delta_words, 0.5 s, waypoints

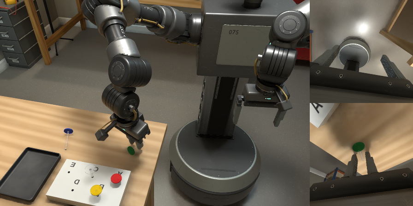R -60 623 530, 13 98 16, -77 0 64, 22. L 304 546 551, 0 100 0, -100 0 9, 110. Camera 654, 0 65 76, 100 0 0

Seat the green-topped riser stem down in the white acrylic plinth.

R right 2 down 14 away 2 tipaway 0 L right 0
